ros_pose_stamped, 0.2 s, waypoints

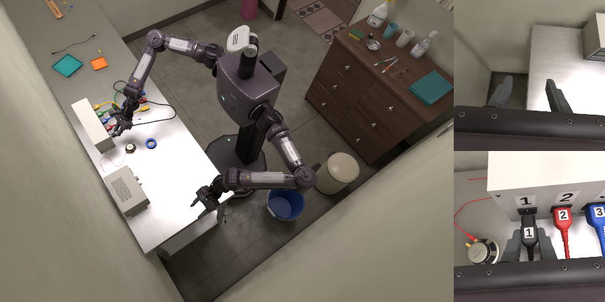R 649 -324 914, 61 0 -79, 0 -100 0, 25. L 537 331 1056, 65 0 -76, 0 -100 0, 52. Base. Camera 675 623 2400, -29 -31 -91, -82 57 6
right_pose: {position: {x: 0.6494, y: -0.3241, z: 0.9142}, orientation: {x: -0.946, y: -0.002, z: -0.325, w: 0.002}}
right_gripper: {position: 0.0247}
left_pose: {position: {x: 0.5370, y: 0.3306, z: 1.0560}, orientation: {x: -0.939, y: -0.001, z: -0.344, w: 0.000}}
left_gripper: {position: 0.0522}
base: {forward: 0.0000, left: 0.0000, turn_left: 0.000}

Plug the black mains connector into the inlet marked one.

right_pose: {position: {x: 0.6516, y: -0.3240, z: 0.9154}, orientation: {x: -0.947, y: -0.002, z: -0.320, w: 0.001}}
right_gripper: {position: 0.0004}
left_pose: {position: {x: 0.5369, y: 0.3306, z: 1.0560}, orientation: {x: -0.939, y: -0.001, z: -0.344, w: 0.000}}
base: {forward: -0.0001, left: 0.0001, turn_left: 0.000}
